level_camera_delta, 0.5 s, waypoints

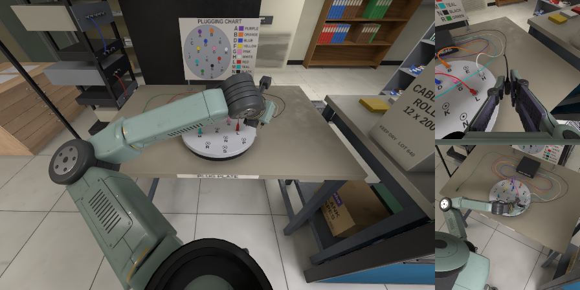R 158 313 447, 46 63 63, 83 -4 -56, 11. Base. Camera 1303, 0 71 70, 100 0 0

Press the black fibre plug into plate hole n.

R397497517528517476489
